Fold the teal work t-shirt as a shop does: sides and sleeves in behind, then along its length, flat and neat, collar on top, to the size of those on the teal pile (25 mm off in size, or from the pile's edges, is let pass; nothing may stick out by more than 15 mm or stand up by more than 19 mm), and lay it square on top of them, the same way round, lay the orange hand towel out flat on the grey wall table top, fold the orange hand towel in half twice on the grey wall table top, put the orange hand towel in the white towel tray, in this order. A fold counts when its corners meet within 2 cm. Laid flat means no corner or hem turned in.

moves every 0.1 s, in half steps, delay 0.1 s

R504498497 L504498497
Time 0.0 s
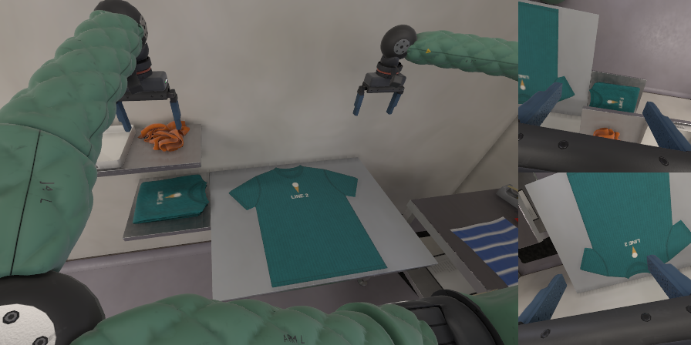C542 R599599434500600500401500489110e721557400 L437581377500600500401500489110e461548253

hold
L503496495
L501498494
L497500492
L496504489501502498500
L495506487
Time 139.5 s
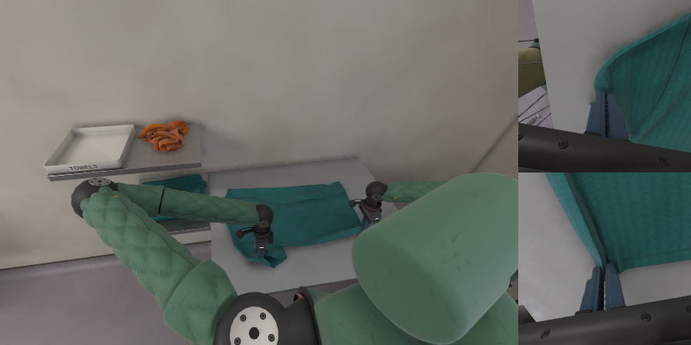C542 R627735413501599484492516598005e729631367 L506725374502599484503516599002e392623355

R497482512490498498500 L496454531491496500500
R498484510490500498500 L494460532491496500500
R497484512492500498500 L495460533491496500500
R499484511491500500500 L495460535491496500500
R497484512491498500500 L494460537491496500500
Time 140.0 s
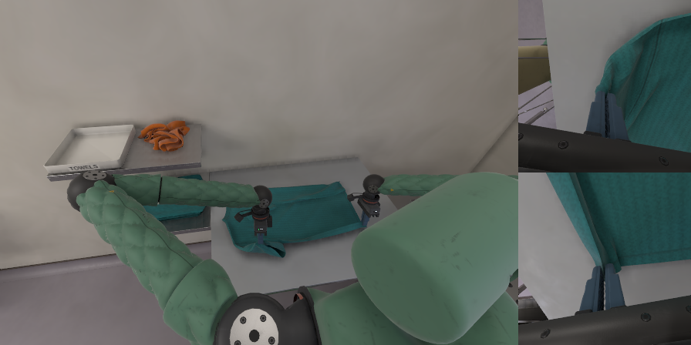C542 R627731416503597476491524597005e727630371 L505714383502597475500525597002e393617356

R497484512490498498500 L495462539491496500500
R497486512492500498500 L495466539491496500500e516486518
R498486514492500498500 L495466539491496500500e516484518
R498486513491500500500 L494466541491498500500e514488518
R497488512492500498500 L495468539493498501500e514494518
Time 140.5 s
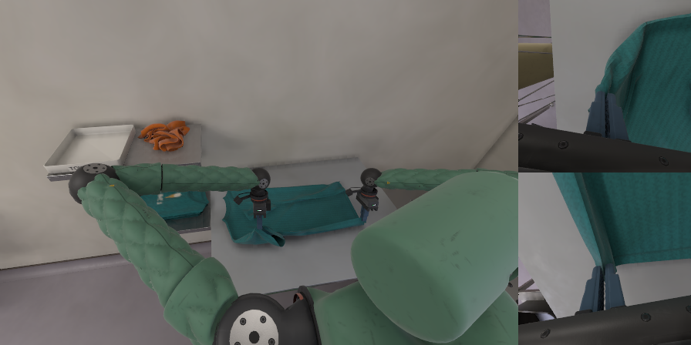C542 R626728420503595468491532594005e724629374 L504705394503594467496533594002e395613358

R497488512494498499500 L494468541493496501500e518492522
R497490512494498499500 L493472543493496501500e518494522
R498488514494500499500 L492472545494496499500e522494524
R498492513492500498500 L495474544494496499500
R498488513494498499500 L495474544493498501500
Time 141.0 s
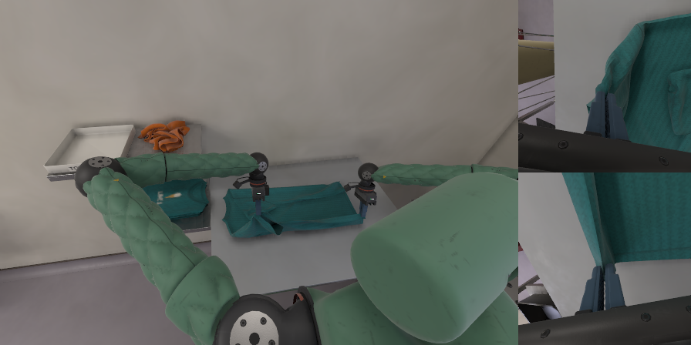C542 R626726424504592462490538592005e721629378 L503698406504592461493539592002e398610362

R497496512494498499500 L492488545493498501500
R497500512494500499500 L491504547495498502500
R498504514494500499500 L492518545496496500500e530514534
R496504514494500499500 L493524543496496500500
R497506512494500499500 L493526543495496502500
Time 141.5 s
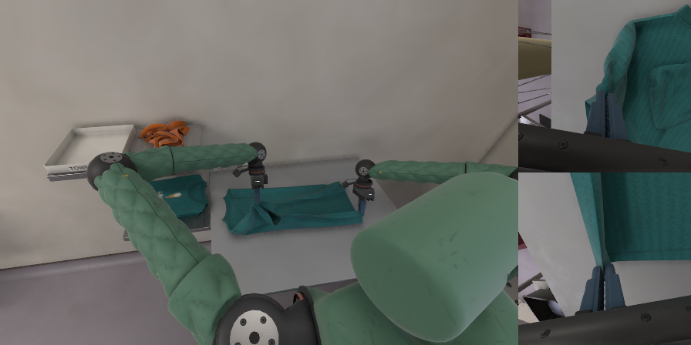C542 R626726428505590457490544589005e717630382 L502698418505590456491544589002e404612368

R498506510494498499500 L494528541493498501500
R499506511494498499500 L495528539493498501500
R498506510494500499500 L494530537495496502500
R496508509494500499500 L494532537495496502500e537526535
R497508507494498499500 L494532537495496502500e540524537
